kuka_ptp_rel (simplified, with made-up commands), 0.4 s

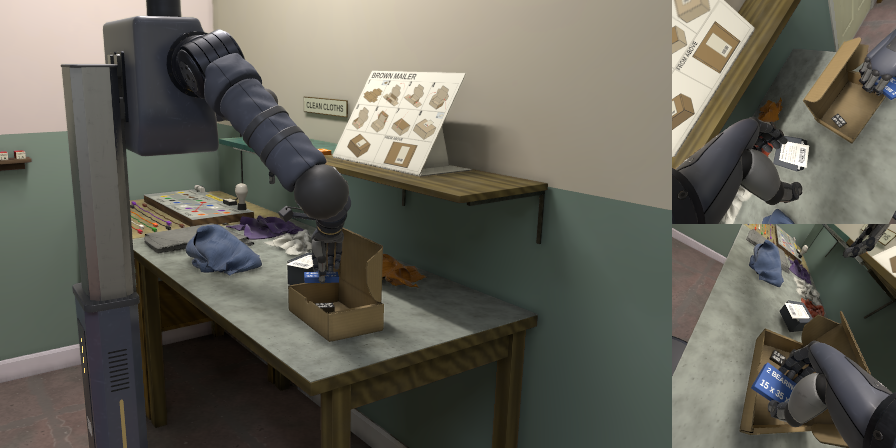R joints 24 48 -67 110 48 -41 -12, 364 -105 150, 0 0 -100, 39 92 0, 38, tips 15 16 124, 21 70 125, 4 69 125, -12 69 122, -27 67 109. L joints 48 53 -64 129 49 -82 46, 411 168 325, -21 10 -97, -90 37 24, 61, tips 15 -8 124, 21 -85 125, 4 -85 126, -12 -86 121, -27 -88 109. Torso joints 899. Base. Camera -382 -1458 651, 49 84 -24, 86 -50 0

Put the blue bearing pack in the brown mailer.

R: PTP_REL {A1 2.81, A2 -7.72, A3 -3.88, A4 -18.88, A5 9.13, A6 8.05, A7 -12.84}
R: GRIP(23.0)
L: PTP_REL {A1 -0.53, A2 15.52, A3 7.65, A4 -3.72, A5 9.23, A6 10.65, A7 -8.75}
L: GRIP(61.5)
